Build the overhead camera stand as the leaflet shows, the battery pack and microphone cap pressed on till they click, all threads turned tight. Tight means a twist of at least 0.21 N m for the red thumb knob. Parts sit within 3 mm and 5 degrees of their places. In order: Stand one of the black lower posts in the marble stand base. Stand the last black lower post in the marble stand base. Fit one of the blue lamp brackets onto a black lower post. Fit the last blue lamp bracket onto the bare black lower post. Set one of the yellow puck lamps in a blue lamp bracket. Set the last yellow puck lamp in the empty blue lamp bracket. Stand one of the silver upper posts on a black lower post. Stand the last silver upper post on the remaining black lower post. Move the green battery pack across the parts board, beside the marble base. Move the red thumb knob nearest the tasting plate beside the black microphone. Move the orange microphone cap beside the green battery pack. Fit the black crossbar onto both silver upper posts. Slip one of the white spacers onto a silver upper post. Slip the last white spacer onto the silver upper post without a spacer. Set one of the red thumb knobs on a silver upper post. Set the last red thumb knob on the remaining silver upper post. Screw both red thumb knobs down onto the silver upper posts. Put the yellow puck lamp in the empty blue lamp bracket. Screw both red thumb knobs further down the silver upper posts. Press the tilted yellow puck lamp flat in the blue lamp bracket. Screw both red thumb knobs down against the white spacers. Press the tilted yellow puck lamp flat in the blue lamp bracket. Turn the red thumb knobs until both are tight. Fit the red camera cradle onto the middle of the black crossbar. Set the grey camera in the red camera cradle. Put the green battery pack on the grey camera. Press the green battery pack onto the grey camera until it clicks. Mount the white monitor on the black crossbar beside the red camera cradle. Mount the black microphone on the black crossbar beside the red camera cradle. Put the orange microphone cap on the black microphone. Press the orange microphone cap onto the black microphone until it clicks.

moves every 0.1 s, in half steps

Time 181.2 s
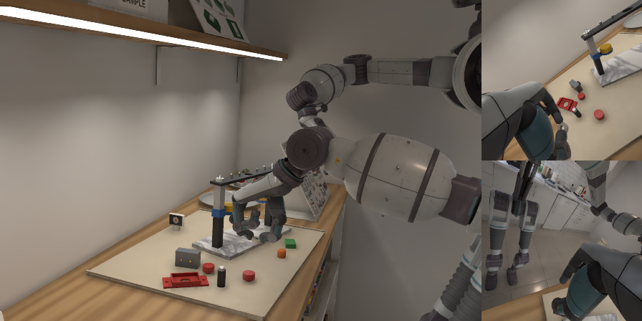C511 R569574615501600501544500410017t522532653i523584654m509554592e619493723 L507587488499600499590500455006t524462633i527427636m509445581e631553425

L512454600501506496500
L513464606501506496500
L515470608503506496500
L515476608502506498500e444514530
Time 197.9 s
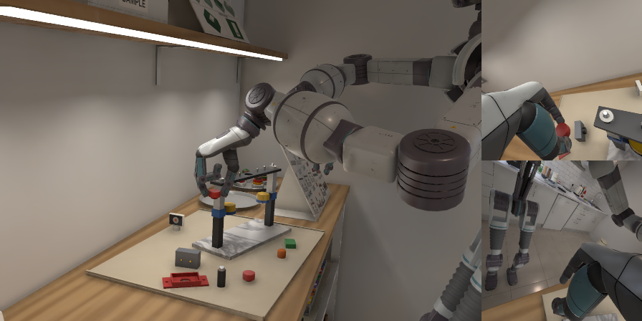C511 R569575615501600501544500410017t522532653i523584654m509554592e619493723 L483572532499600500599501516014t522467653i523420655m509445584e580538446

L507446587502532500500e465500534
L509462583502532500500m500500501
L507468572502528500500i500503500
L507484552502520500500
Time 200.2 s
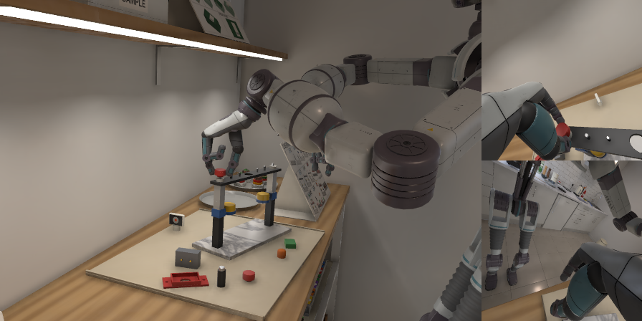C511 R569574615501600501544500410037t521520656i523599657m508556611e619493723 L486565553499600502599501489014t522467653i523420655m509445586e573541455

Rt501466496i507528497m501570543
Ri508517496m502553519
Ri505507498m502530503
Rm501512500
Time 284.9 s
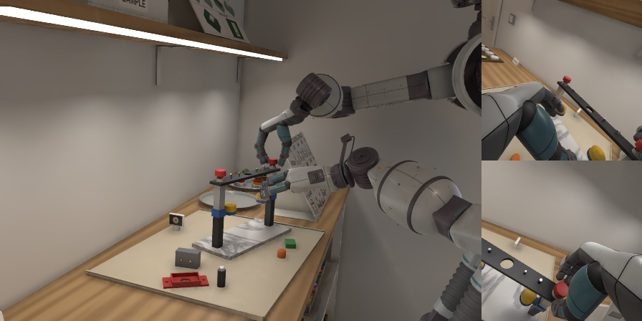C511 R527567604501600500422501562039t521528653i534588655m509588654e595525693 L530579560459555573588502547081t522491653i533391655m509389654e633567435

L500466419472506485500t500490500i500511500m500510500
L498468422472506485500t500491500i500511500m500511500
L492468433472506487500t500491500i500510500m500511500
L483466446472506487500t500492500i500505500m500511500e446350460
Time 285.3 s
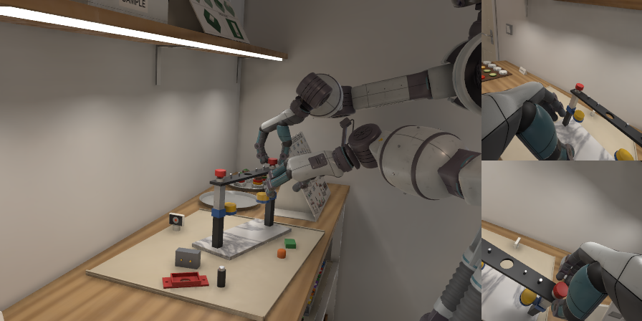C511 R527567604501600500422501562039t521528653i534588655m509588654e595525693 L530573544469571562590502543055t522479653i533405655m509403655e624535419

L473466460472506487500t500498500i500505500m500505500e442384483
L464468473472506487500t500498500i500504500m500504500e451442501
L462472487474506487500t500501500i500501500m500501500e460514519
L458472496477506490500t500489498i500504499m500506499e462554532
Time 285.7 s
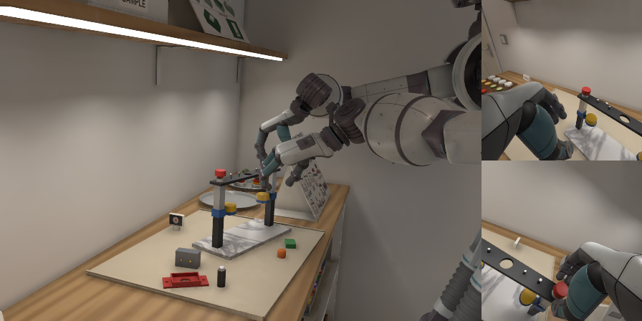C511 R527567604501600500422501562039t521528653i534588655m509588654e595525693 L523567537478585548592502539046t522476654i533410655m509410654e613521418

L460478505479506492500t500498500i500501500m500501500e456566541
L457480513479504492500t500493499i500504499m500503499e444568549
L456478520481504492500t500503501i500499501m500498501
L453480526481504492500
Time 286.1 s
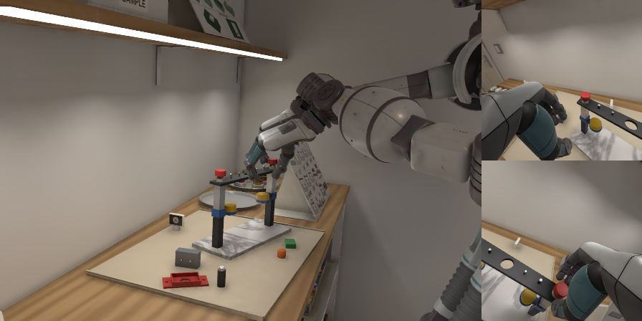C511 R527567604501600500422501562039t521528653i534588655m509588654e595525692 L515562538485592536593502536038t522470653i533412654m509412654e603535428

L446478529479504492500
L439478534477504492500
L432478540475506491500
L427478546473506491500
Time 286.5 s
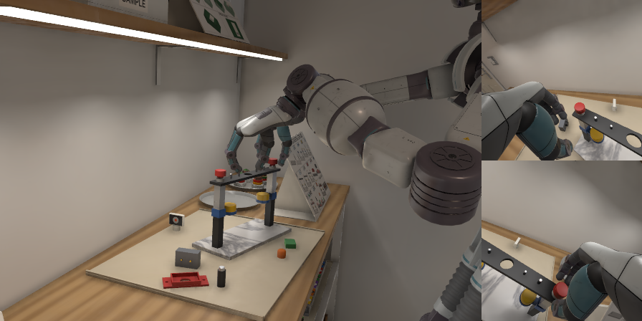C511 R527567604501600500422501562039t521528653i534588655m509588654e595525692 L503558544492598521595501532042t521473654i533410655m509411655e585544445

L424488547471506491500
L425502545473506493500
L443524534479504494500
L466540520486502498500
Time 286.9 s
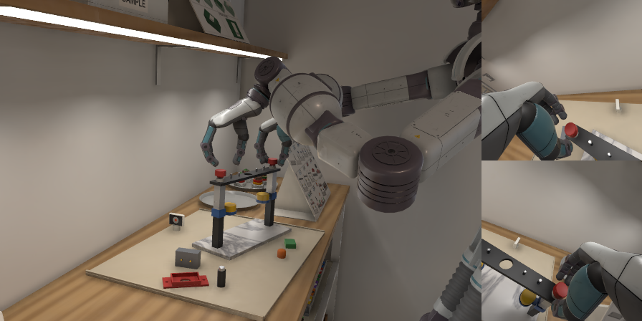C511 R527567605501600500422501562039t521528653i534588655m509588654e595525692 L488558552499600502596500528042t522473654i533410655m509411655e568545465

L484542507
L496532499
L500520498
L500510500500500500500
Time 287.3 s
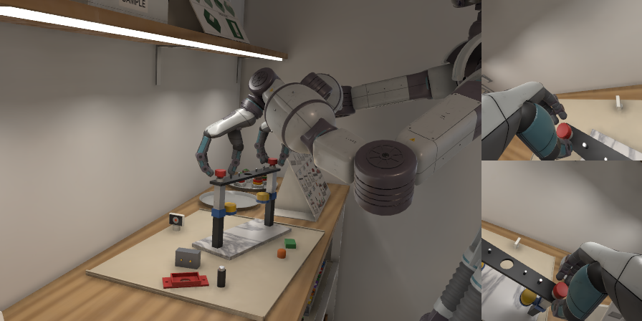C511 R527567604501600500422501562039t521528653i534588655m509588654e595525692 L486565553499600500596501528042t522473654i533410655m509411655e568548467

hold
hold
R500498500500484500500 L502502500500498500500t500499500i500502500m500502500
R500494498500466500500
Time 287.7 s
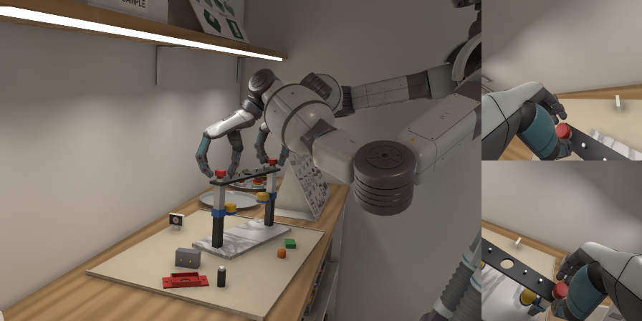C511 R527567604501600500419501559039t521528653i534588655m509588654e596525693 L486565553500600500596500528042t522473654i533411655m509411655e568548467

R500494502500440500500 L502500500500496500500e498496500
R500496502498418500500
R501498504498408502500e559474578 L500498502500496500500
R502498502496406501500 L500498502500496500500
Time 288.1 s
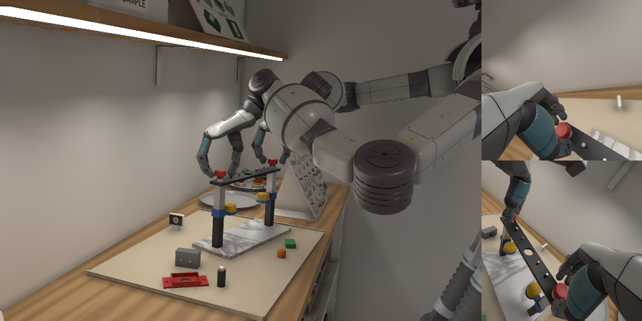C511 R527567604501600501400501510039t522528653i534588655m509588654e604520706 L486565553500600500595500531040t522472654i533412655m509413655e568548467

R500496502496406499500 L500496500
R500496500496408499500e538466546 L500496500500498500500
R500496500496416501500 L498498500500496500500
R498496502496424501500e515472519
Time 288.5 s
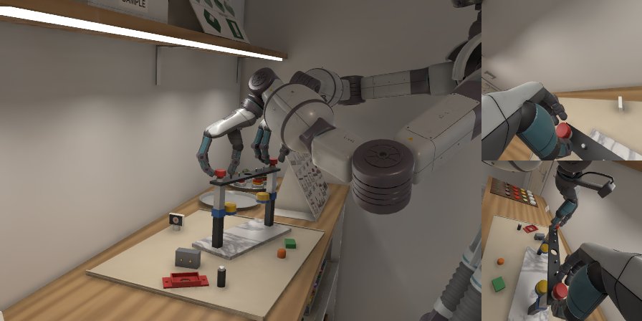C511 R527566604501600501415501447039t522528653i534588655m509588654e612513715 L486565553499600500594501533040t522472654i533412655m509413655e567548468

R498502502496428499500t500502500i500497500m500498500 L500502500500498500500t500496500i500505500m500504500
R498498502498428500500t500505500i500494500m500495500 L500500500500498500500t500494500i500507500m500506500
R498500500498428500500t500509500i500495500m500491500 L500500498500496500500i500507500m500506500
R498500500498436500500t500508500i500495500m500496500 Lt500495500i500506500m500506500
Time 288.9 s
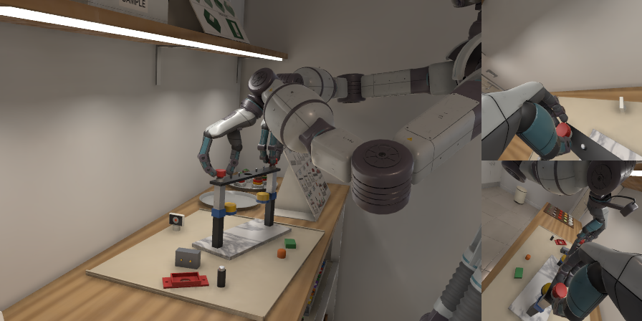C511 R527566604500600501454501411030t522533653i534583655m509583654e611512714 L486565553500600500594500535029t522467654i533419655m509418655e567548469

R500500500498452498500t500502500i500495500m500496500 L500500500500498500500t500495500
R500500500498480498500t500498500i499500500m500499500 L500500500500506500500t500498499i500503499m500501499
R500502498500510498500t500502499i499499499m500497499 L500500500500520500500t500494498i500504498m500502498
R500502500500534500500t500509498i499498499m500497499e512482514 L500500500500538500500t500490497i499506498m500504498
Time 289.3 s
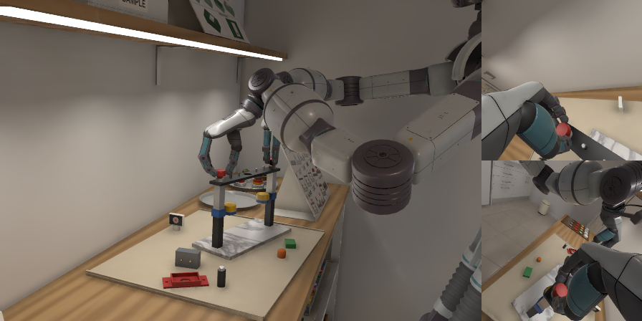C511 R527566604501600500470500405026t522534653i533581654m509580654e609514712 L486565553500600500595500530025t522466653i534421655m509421654e568547467

R502500500500550500500t500510498i500496499m500496499 L500500500500552500500t501488497
R502500500500562500500t501509498i500495499m499495499e517496517 L500500498500562500500i499507498m500504498
R502502500500568500500t501509498 L500502498502568500500
R500502500500572500500i499495499m500494498 L498502498502574500500
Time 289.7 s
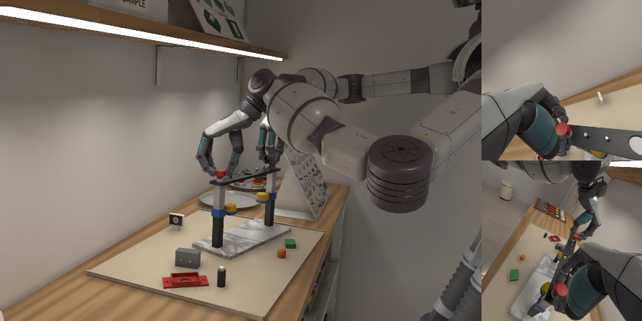C511 R527566604501600500433501426022t521537652i534580654m509579654e612512716 L486565553499600499599500487023t522464653i534422654m509422653e572543457

R500502500500574500500t502509498 L498500498502576500500m500504499
R500504498500576500500i499495499m500495498 L498502498502576498500
R500504498502578500500 L498502498502578498500e506472477
R498504498502582500500 L498502500502582498500e497468485
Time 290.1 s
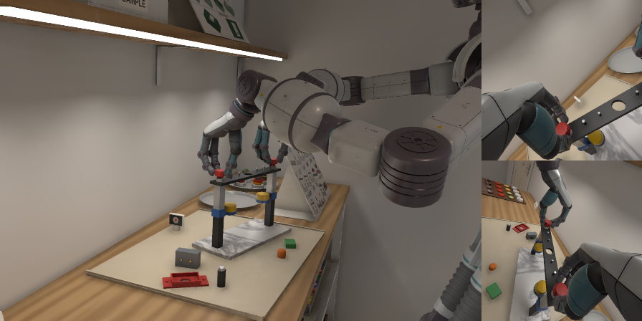C511 R527566604501600499404501472022t521536652i534579654m509579654e610515713 L486565553499600498577500437022t522464653i534422654m509422654e575538451

R498504500502582500500 L498504500502582498500
R500506500504580499500 L498506500502580498500
R498506500504574499500e450514440 L498504500502574498500
R498508500504564499500 L498506500503566496500
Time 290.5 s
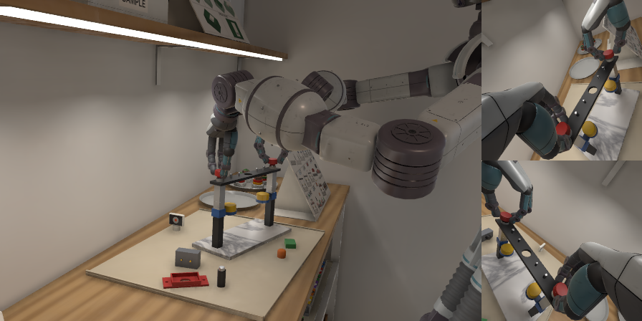C511 R527566604501600499404501529022t521536652i534579654m509579654e601519703 L486565553498600499531500405022t522464653i534422654m509422653e572536453

R500508500504550499500 L498506502501552496500
R500508500502538498500t502508498i499496499m500497499 L498506502498538498500t499491498i499505499m500503500
R500508500502522498500t501503500i500499500m500499500 L498506502498522500500t500497500i500502500m500501500
Rt500499500i500501500m500501500 Lt500501500i500499500m500499500
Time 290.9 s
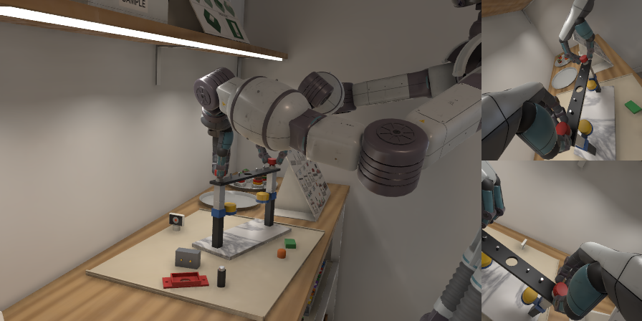C511 R527567604500600499416501555022t521536653i534579654m509579654e596522696 L486566553498600500503500400023t522465653i534422655m509422654e567536459

L500506500
Rt500499500i500501500m500501500 L500504500500500498500t500501500i500499500m500499500
Rt500499500i500501500m500502500 Lt500501500i500498500m500499500
Rt500497500i500503500m500504500 Lt500503500i500497500m500497500
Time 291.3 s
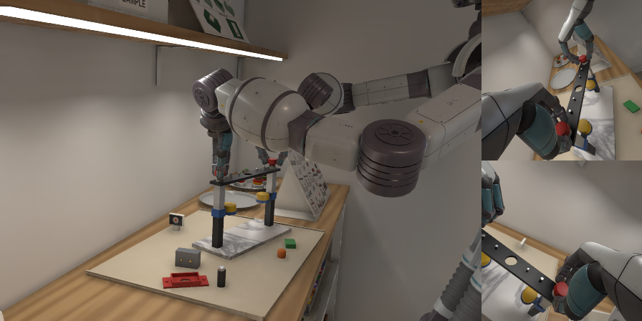C511 R527568604501600500417501555025t521534653i534580654m509580654e596522695 L486566553499600500502500400026t523466653i534420655m509421654e567537460

Rt500494500i500506500m500507500 Lt500507500i500492500m500493500
Ri500506500 Lt499505500
R500500500 Lm500495501
R500500500500498500500 L500500500500498500500
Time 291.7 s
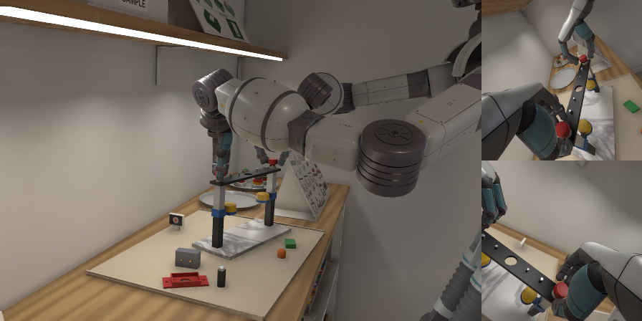C511 R527567604501600500417501555037t521529653i534587654m509587654e596522695 L486566553499600500502500400038t522472653i534413655m509414654e567537460

R500500500500486500500m500501501 L500500500500486500500
R500500500500470500500e517484530 L500500500500470500500
R500500500498446500500 L502500498500444500500
R502496502498424500500 L502496498500422502500
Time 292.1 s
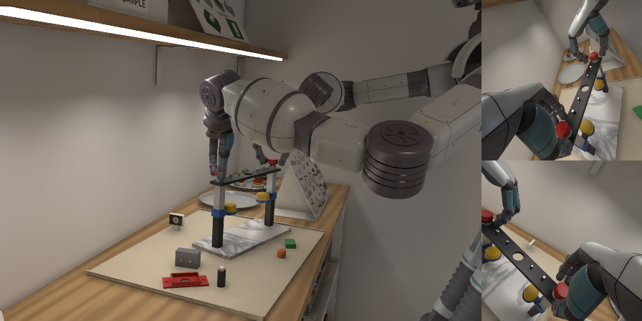C511 R527567604501600500407501536038t521529653i534587654m509588655e599519700 L485566553500600500524500403039t522472653i534413655m509413655e570536455

R504496503498412500500e555478569 L504496501500412502500e537532476
R502496502498406502500 L504496503500410502500e534578512
R500498502498406502500e547472555 L502502502500408500500e528608546
R498498502496416501500e533464541 L496500499500412502500e516594556
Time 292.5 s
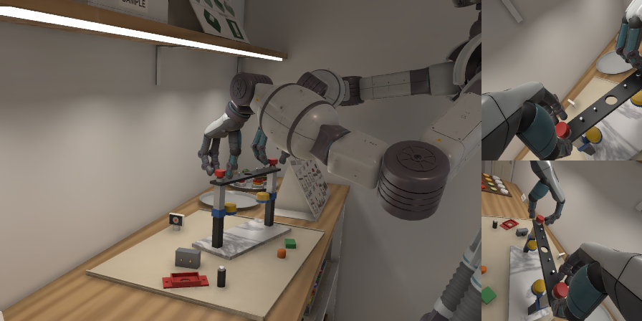C511 R528567604501600502404501471038t521529653i534587654m509588655e609514713 L486565553500600500578500437039t522472653i534413655m509413655e577549456

R498496502496424499500 L498498498500420502500
R498494502496426499500m500498500 L500496498498426502500t500498500i500501500m500501500
R498496500496428499500t500504501i500496501m500495500e501476504 L502498500498428502500t500494500i500505500m500505500
R498498500496430499500t500507501i500493501m500495500 L502500502498430500500
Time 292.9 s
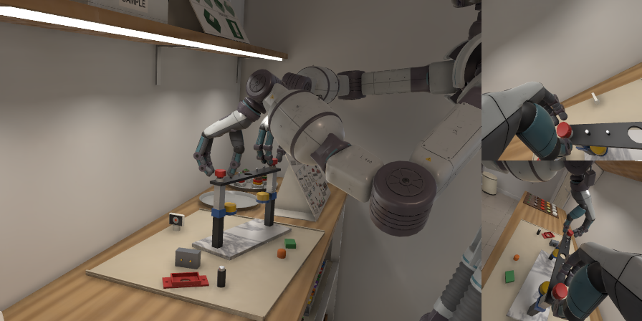C511 R527566604501600501434501425036t521529653i534586655m509586655e611508716 L486565553499600501599501488036t522470653i534414655m509414655e576558466

R498498502498432500500t500506500i500495500m500495500 L500500502496430499500t500495500i500505500m501505500
R500500500498440500500t500505500i500494500m500495500 L500502502496438499500t500496500i500505500m501505500
R498500500498452498500t500501499i500497499m500499499 L500500502496452499500i500505500
R500500498498478498500t501505499i499496499m500499499e490502490 L500500500498480500500t500498499i500501499m500501499
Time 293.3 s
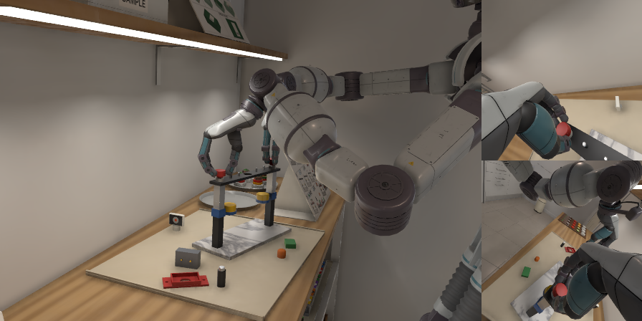C511 R527566604500600500471500404025t521535653i534580655m509580655e608510713 L486565553499600501595501531025t521466653i534420655m510420655e572562477

R500500498500508498500t501509497i499495498m500497498 L500502500498510500500t501493498i499502499m499502498
R502500500502536500500t501509498m500497499 L502500498498536500500t501489497i499503499m499503498
R502502498500552500500t500507498e515470519 L502500498498552500500i499504499
R502500498500560500500t501507498m500497499e513460519 L500500498500560500500i499506499m500504499
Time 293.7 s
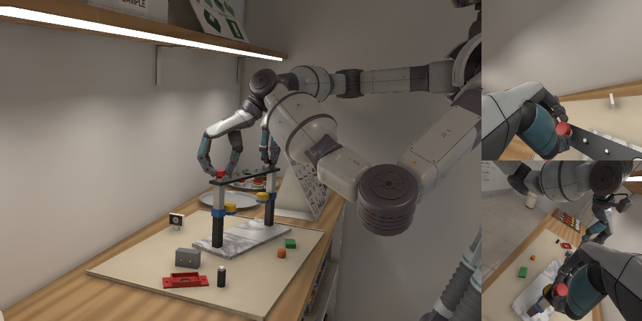C511 R527566604501600500453501412023t521536653i534579654m509581654e610506715 L486565553499600499599501512023t522463652i534419654m509421654e574561472

R500500500500564500500t502509498i499495499m500496499 L498502498502564500500
R500502498500566500500t502510498 L498502498502568500500
R500504498500570500500 L500502498502572498500t500491498m500504499
R500502500500572500500i499495499e490506490 L500502500502574498500
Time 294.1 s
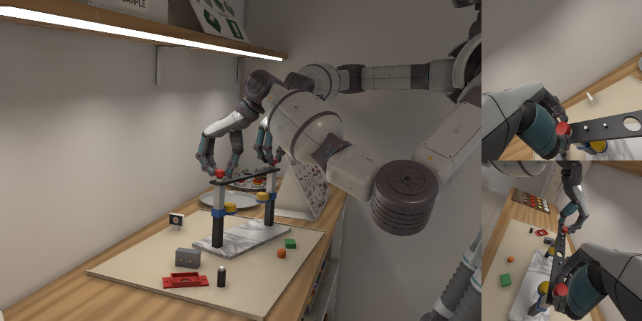C511 R527566604502600500417501444023t521536653i534579654m509580654e611502716 L486565553499600499593500464023t522464653i533420655m509421654e577556462

R500504500500578500500m500495499 L498504500502580498500
R498504500502584500500e466514463 L496504499502586498500
R498506498502586500500 L496504499502586498500
R498506498502584500500e449514444 L498504500502584498500
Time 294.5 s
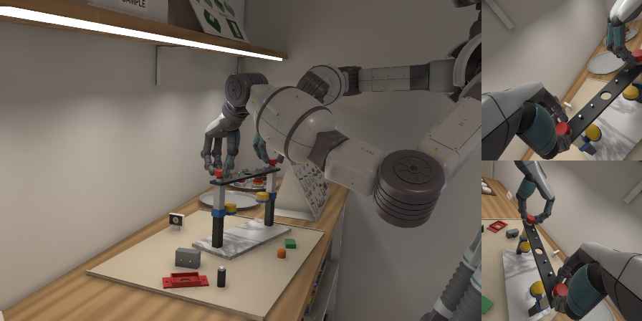C511 R527566604501600499400501500023t521536653i534578655m509580654e605505710 L486565553499600499557500418023t522464653i533420655m509421654e576550459

R500508500502576498500 L498506500500576498500
R500508500504566499500 L498504502500566498500
R500508500504552499500e462512450 L498506502500554498500
R500508500502538498500t502509498m499496498e470508462 L500508502500540498500t500492498m500503499
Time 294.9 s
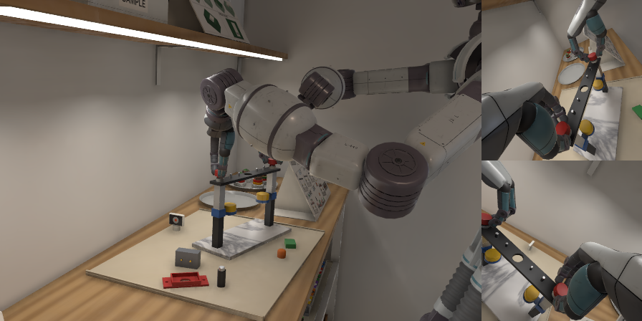C511 R527567604500600499411500546022t521536653i534578655m509580654e596508699 L486566553499600500513500401022t522463653i533421655m509422654e570548465

R500508500503524496500t501504499i500498499m500498499e482506476 L500506500500524498500t500497500i500502500m500501500
Rt500499500i500501500m500501500 Lt500501500i500499500m500499500
L498500502
Rt500499500i500502500m500501500 L500502502t500501500i500499500m500498500
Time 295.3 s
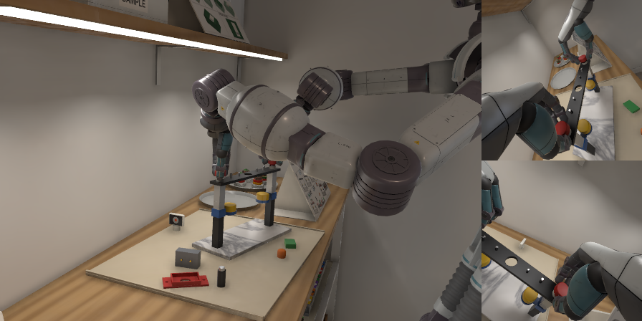C511 R527567604501600500417501555025t521535653i534579654m509581654e594509696 L486566553500600500502500400024t522465653i534420655m509421654e569548467

Rt500499500i500502500m500501500 Lt500501500i500499500
Rt500498500i500503500m500503500 Lt500502500i500497500m500497500
Rt500494500i500507500m500506500 Lt500507500i500493500m500493500
Rt500494500i500507500
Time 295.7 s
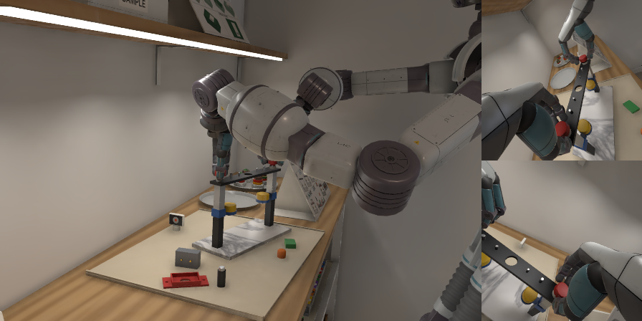C511 R527567604501600500417501555034t521531653i534584654m509586654e594509696 L486566553500600500502500400034t522469653i534415655m509415654e568548467

Lt500504500m500495501
Rt501499500
hold
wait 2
R500502500500484500500 L500500500500484500500
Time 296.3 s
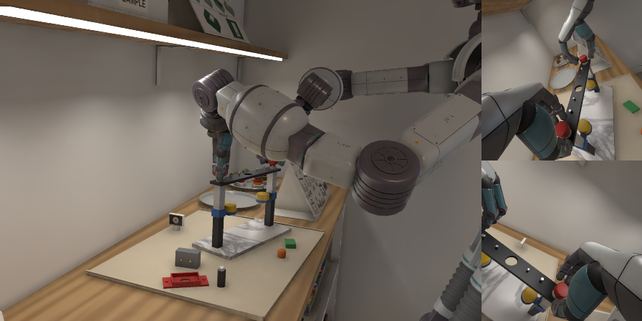C511 R527567604501600500416501554039t521528653i534588654m509587654e594509696 L486566553500600500503500400039t522472653i534412655m509412655e568548467

R500502502500464500500 L500500500500466500500
R502498502500438502500e541484554 L502500500500438502500e535538484
R502496502498416502500 L502498500500416502500e546560494
R503496505498404500500 L504498501500404500500
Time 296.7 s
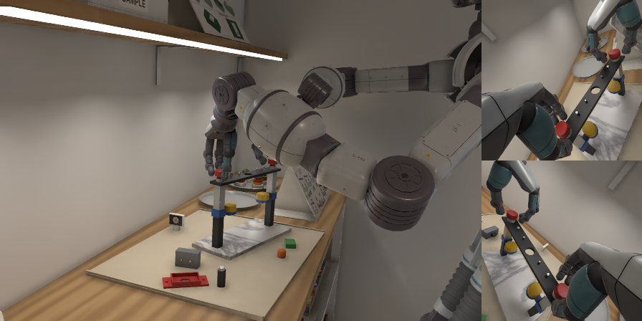C511 R527568604501600501400501508039t521528653i534588654m509587654e601506706 L486566553500600500550500413039t522472653i534412655m509412655e575555464

R501496504498402500500e558478563 L502496500500402502500e529534495
R500494502496408501500e544460547 L500496500500408502500
R498496500496420501500 L500498500500418502500
R498498502496428499500 L498498498498428502500
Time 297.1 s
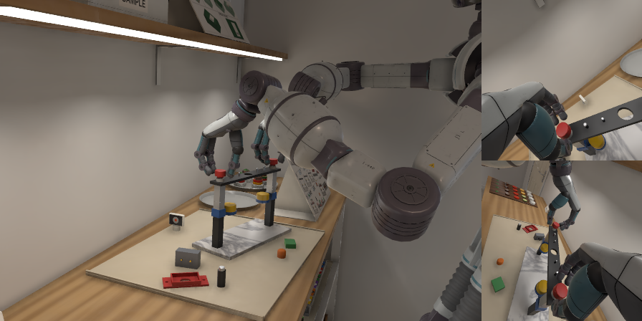C511 R527567604501600501415501447039t521528653i534588654m509587654e609499715 L486565553500600500592501460039t522472653i534412655m509412655e579561465

R500500502496432499500t500501500i500498500m500499500e508480510 L500500500498432502500t500498501i500503500m500502500
R498496502496434499500t500505500i500495500m500495500e500476502 L500500502498434502500t500495501i500506500m500505500
R498496502498436500500t500508500i500492500m500492500 L502498502498436500500t500495500
R498498500498436500500t500505500i500495500m500496500 L500498502498436500500t500494500i500506500m500505500
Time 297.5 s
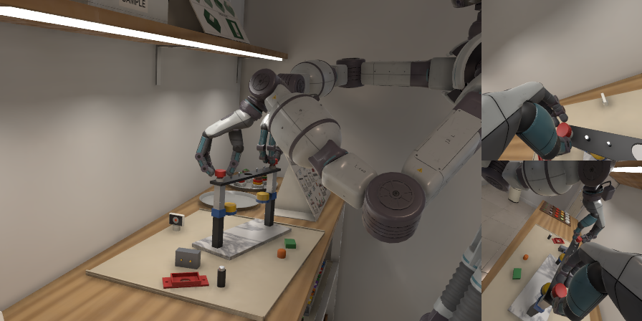C511 R527566604500600501449501414027t522534653i534582655m509581654e610496716 L486565553499600501600501507030t522467653i534418655m509417655e577565474

R500500500498442500500i500495500m500496500e486546485 L500502502498442500500t500495500i500505500m500505500
R500500500498452500500i500499500m500501500 L500502502498452500500t500499500m500505500
R500502500t500504499i499498499m500498499 L500500500496476499500t500497499i500502499m500501499
R500500498500506498500t501509498i499497499m500497499 L502502500496506499500t501492497i499503498m500501498
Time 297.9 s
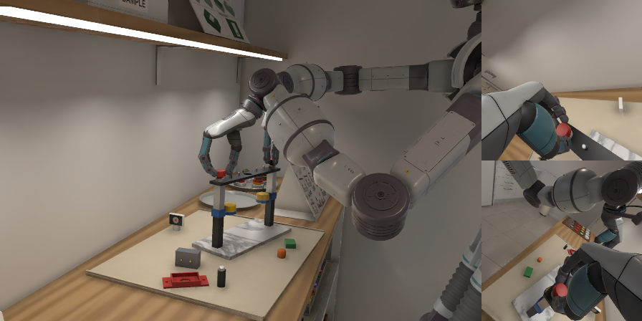C511 R527566604500600499473500404025t522535653i533580654m509581654e607503713 L485565553499600500595501532025t521466653i534421655m509421654e573568483

R500502498500532498500t501509498i499496499m500496499 L502502498498532500500t502490497m500501498
R502502498500548500500t500509498i500495499m500495499 L500500498500548500500t501493498i499503499m500501499
R502502498500558500500t501509498 L500502498500558500500t501493499i499505499m500503500
R500502500500564500500e512484510 L500502500500564500500t500492499i499506499
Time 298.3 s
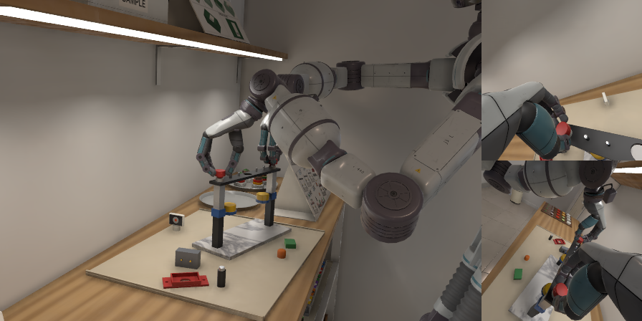C511 R527566604501600500440501420023t521536653i534579654m509580654e610499716 L486565553499600499600501497024t522464653i533420654m509421654e576566475

R500502500500566500500t502510498i499495499m499495499 L498502498502566498500t500490498i499507499m500504499
R500504500500566500500 L498502498502568498500
R500504500502568500500 L498504498502570498500t500489497i499508498m500504498
R500504500502574500500 L498504500502576498500m500504499
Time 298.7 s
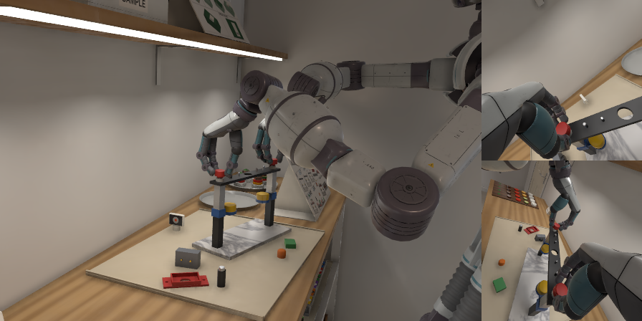C511 R527566604501600500409501458022t521536653i534579654m508579654e610499716 L486565553499600499586500450022t522464653i533421655m509422653e579561466

R498506498502582500500e469516470 L498504500502582498500
R498506500502584500500 L498504500502584498500
R498506500502580500500e454512451 L496506497502580498500
R500508500502572498500 L496506499502572498500
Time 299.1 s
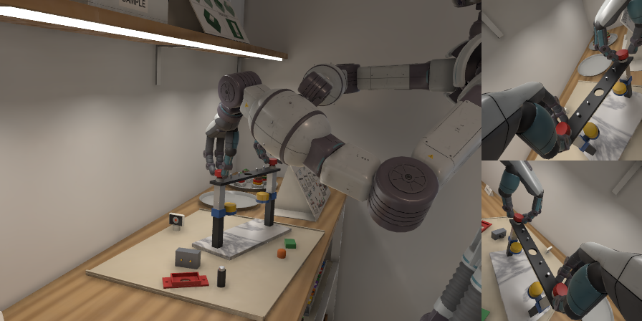C511 R527566604500600499401501515022t521536653i534579654m508579654e603502708 L486565553499600499545500410022t522464653i533421654m509422654e576555463

R500508500502562498500 L498506502500564498500
R500510500502550498500e463510457 L498508502500552498500
R500510500504538499500t502508498i499496499 L498508502500538498500t500491498i499506499m500503499
R500510500504522499500t501503499i500498499m500498499 L498508500500522500500t500496499i500502499m500501499
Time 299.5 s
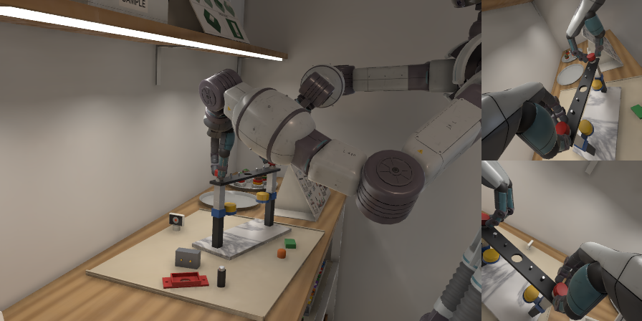C511 R527567604500600499411500546022t521536653i534579654m508579654e596504700 L486566553499600500513500401021t522463653i533422654m508422654e571553468

Rt500499500i500501500m500501500 L498504500500510500500t500501500i500499500m500499500
Li500499500
Ri500502500m500501500 Lt500501500i500499500m500499500
Rt500499500m500501500 Lt500501500i500499500m500498500
Rt500498500i500503500m500503500 Lt500503500i500497500m500497500
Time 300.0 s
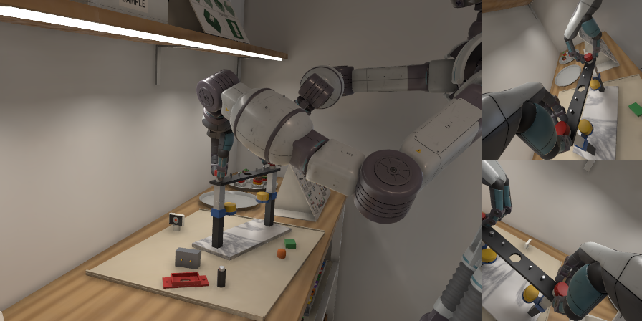C511 R527568604500600500412500548025t521534653i534580654m508581654e595505699 L486566553499600500511500401025t522465653i534420654m508420653e570553468

Rt500493500i500507500m500507500 Lt500507500i500492500m500493501
Lm500493501
hold
Rt500499500 Li500499500
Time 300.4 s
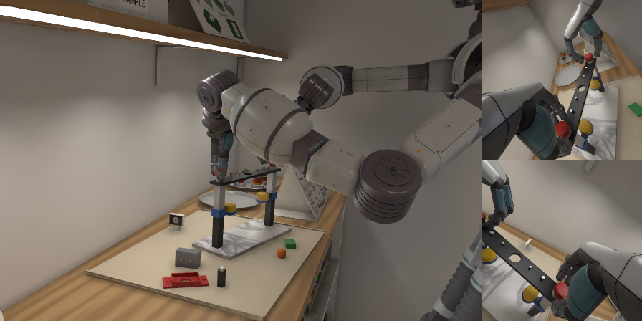C511 R527568604500600500412500548038t521528653i534587654m508587654e595505699 L486566553499600500511500401039t522472653i534412654m509413654e570553468

R500500500500488500500 L500502500500488500500
R500500500500470500500m501500500 L500502500500470500500
R500500502498442500500e538488548 L502500500500442500500
R502498502498418500500 L502496500500416500500e538530480
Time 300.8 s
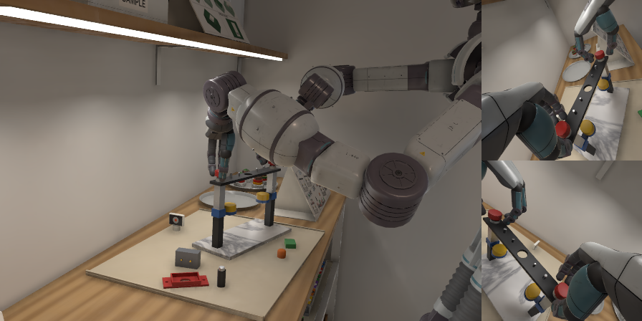C511 R527568604501600501404501527039t521528653i534587654m509588654e599503704 L485567553500600500532500405040t522472653i534412654m508413654e574554465

R502494502498406500500 L502494500500406502500
R502494502498406502500 L504496503500408502500e526532501
R498496502496414501500e539470542 L500496500500414502500t499500500
R498496500496424499500e526460527 L498500500500422502500
